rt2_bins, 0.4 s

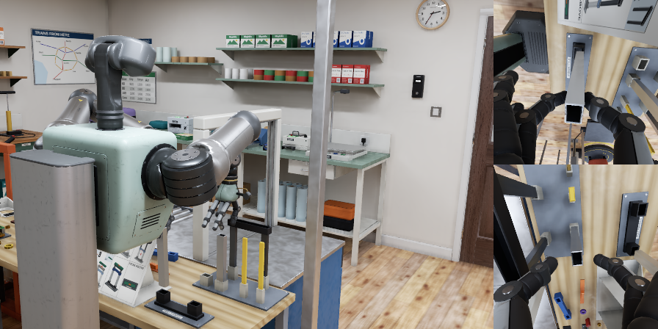R 604 48 266, -4 0 -100, -100 0 4, 46, tips 0 -33 145, 23 102 129, 0 31 147, -23 103 129. L 389 161 265, -3 -13 -99, 100 0 -3, 12, tips 0 15 143, 23 -78 145, 0 -15 145, -23 -78 145. Base. Camera -720 -921 814, 81 55 -20, 56 -83 2

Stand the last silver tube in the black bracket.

0 126 143 125 128 128 128 160 128 128 128 128 128 128 128 128 128 128 128 128 128 128 128 128 128 128 255 128 128 128 128 128 128 128 128 128 128 128 128 128 128 128
